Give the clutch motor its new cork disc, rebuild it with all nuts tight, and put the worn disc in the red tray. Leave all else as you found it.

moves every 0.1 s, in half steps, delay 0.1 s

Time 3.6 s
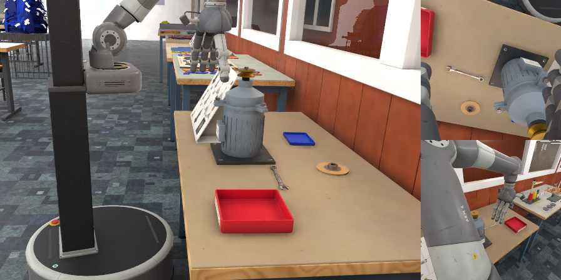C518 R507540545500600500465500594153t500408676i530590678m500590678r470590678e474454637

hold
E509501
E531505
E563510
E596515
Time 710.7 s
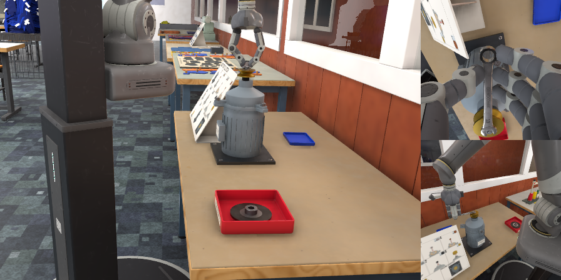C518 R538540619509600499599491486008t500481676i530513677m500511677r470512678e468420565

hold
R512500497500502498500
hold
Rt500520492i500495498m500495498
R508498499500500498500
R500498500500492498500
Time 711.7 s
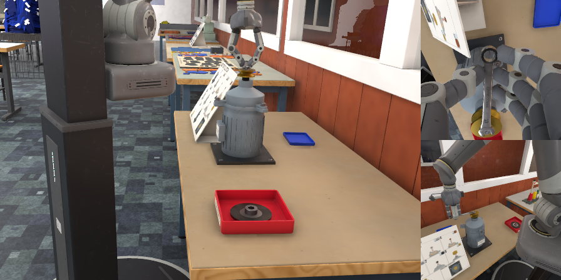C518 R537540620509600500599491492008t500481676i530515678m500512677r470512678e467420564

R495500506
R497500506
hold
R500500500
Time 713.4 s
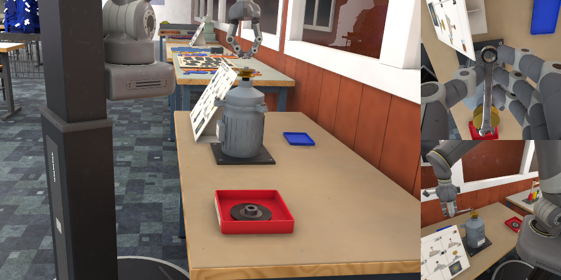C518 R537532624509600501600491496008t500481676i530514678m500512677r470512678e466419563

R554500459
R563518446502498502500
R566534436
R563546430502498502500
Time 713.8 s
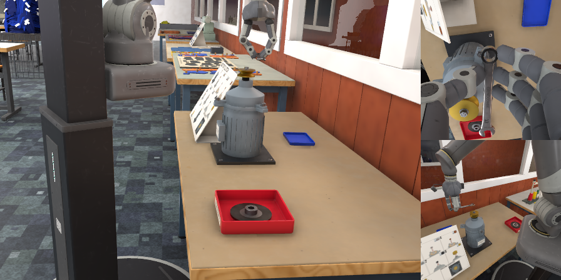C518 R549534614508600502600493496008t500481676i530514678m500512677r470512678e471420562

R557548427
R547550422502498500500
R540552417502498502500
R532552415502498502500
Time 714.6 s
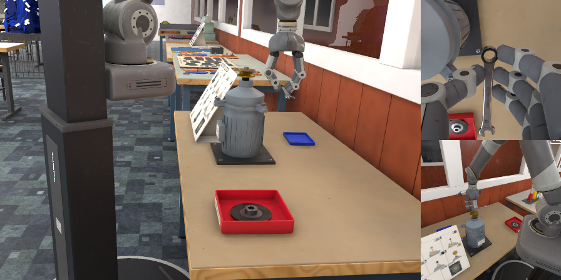C518 R566557577504600505600496500008t500481676i530514678m500512677r470512678e488424558

R496560415502498502500e536512483
R491568423502498502500
R488576433502496502500
R489586445
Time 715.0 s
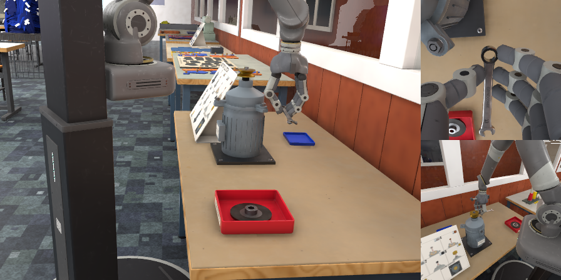C518 R565572559502600507600498502008t500481676i530514678m500512677r470512678e497427553

R490594457502498500500
R492598473502498500500
R497600486502498502500
R498596496
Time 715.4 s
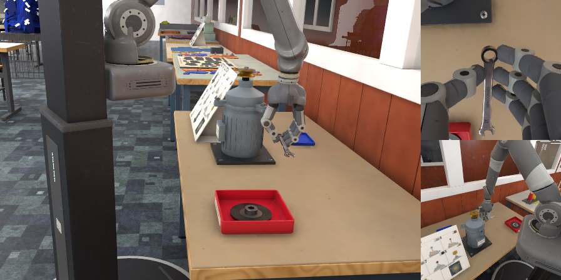C518 R563593551500600509600499504008t500481676i530514678m500512677r470512678e512436549

R498588500
R500566500
R500548500
R500530500
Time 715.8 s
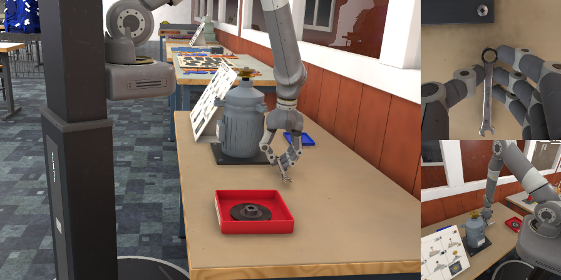C518 R563611551500600509600500504007t500481676i530514678m500512677r470512678e525449547

R500518500502498500500t500514495i500492497m500495498r500492496
R500508500t500505498i500497499m500498499r500497499
R498504500500500500500t500499500i500501500m500501500r500501501
Rt500498500i500502500m500502500r500503501
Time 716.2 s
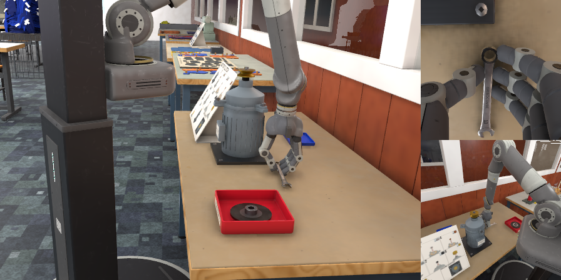C518 R563614551500600510600500505008t500481676i530515678m500512678r470511677e528453545

Rt500497500i500503500m500504500r500505501
Rt500497500i500504500m500505500r500506501
Rt500491500i500509500m500511501r500514501
Rt500494500r500517501
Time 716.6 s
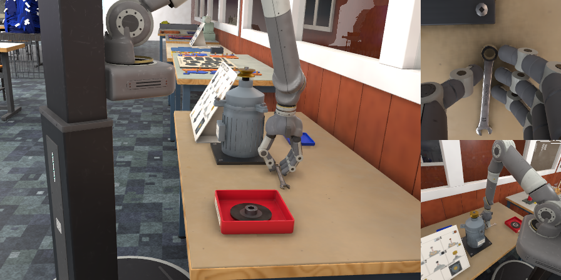C518 R563614551500600509600500505016t500477676i530519678m500516678r470512677e528453545

Rm500508500r500520501
Rt500499500r500517501
hold
Rm500501500r500509502
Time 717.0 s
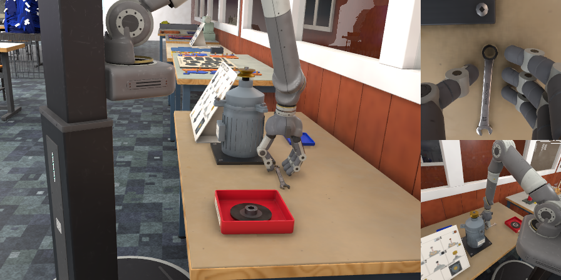C518 R563614551500600509600500505031t500472676i530526678m500525678r470529677e528453545

Rr500506502
Rr500504502
Rr500503502
R502498500r500502503
R500478500r500501503
R500454500t500496499i500505500m500505500r500505502
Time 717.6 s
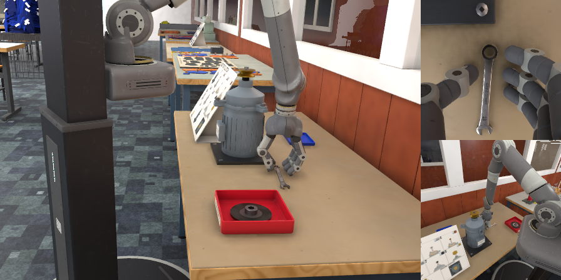C518 R563614551500600509600500505031t500471676i530526678m500526678r470531678e528453545

R494434495500500500500t500487499i500513500m500513500r500508499
R489426491498500500500t500479500i500521500m500521500r500515498
R483428484496500500500t500474500i500525500m500525500r500521498
R474432477496500502500t500471500i500528500m500528500r500525499
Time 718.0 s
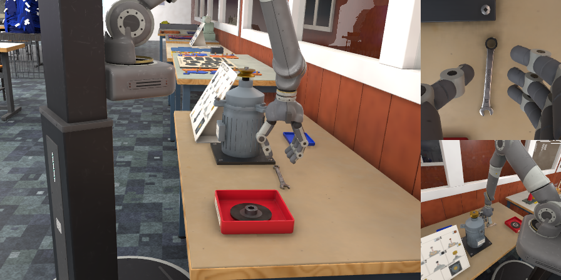C518 R562603550500600509600499504044t500465676i530533678m500533678r470537679e519442546

R467436471496500502500t500472500i500528500m500527500r500527500
R465440467494500501500t500471500i500529500m500524500r500526500
R461444464494500501500t500470499i500528499m500525500r500527500
R459448464494500501500i500516500m500516501r500516501
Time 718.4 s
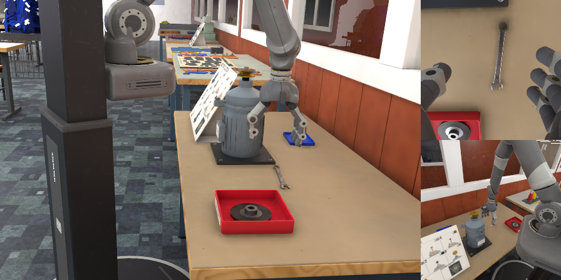C518 R555586543501600506600499504115t500430677i530570679m500569679r470570679e506431546

R458450460494500501500t500487499i500509499r500508500
R458450460494500501500i500504500m500507500r500505500
R463456464t500497500m500505499r500504499
R471464471496500502500m500504499
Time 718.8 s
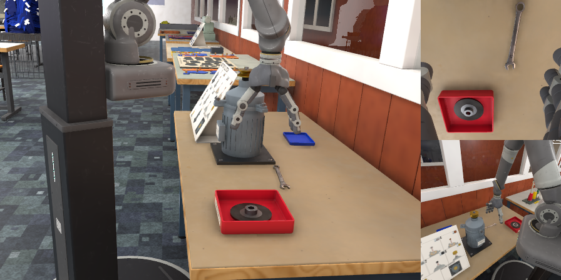C518 R546575535501600502600499504153t500409676i530589678m500586679r470587679e493422542

R484480482
hold
hold
hold
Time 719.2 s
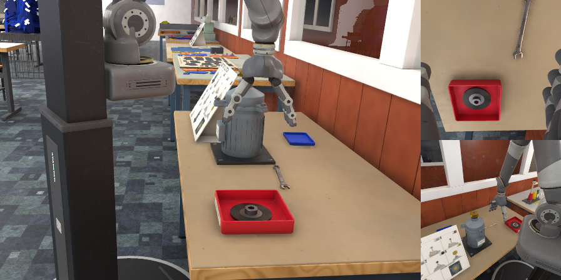C518 R541570531500600500600500504153t500407676i530591678m500590678r470591678e486419540

hold
R498500500
hold
hold
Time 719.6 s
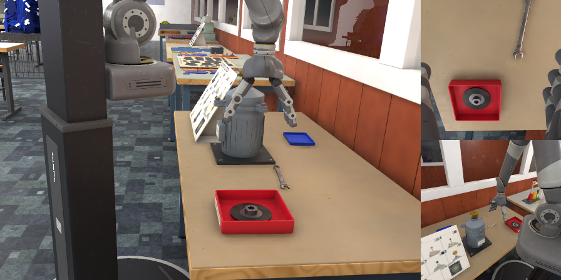C518 R541570531500600500600500504153t500407676i530591678m500590678r470591678e486419540

hold
hold
hold
hold
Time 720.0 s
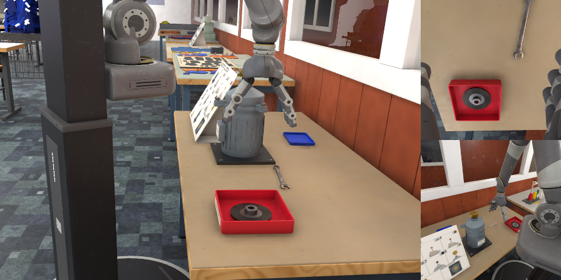C518 R541570531500600500600500504153t500407676i530591678m500590678r470591678e486419540

hold
hold
hold
hold
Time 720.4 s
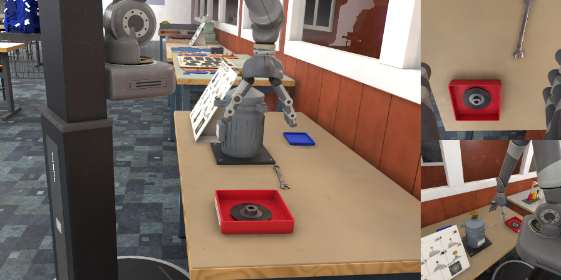C518 R541570531500600500600500504153t500407676i530591678m500590678r470591678e486419540

done
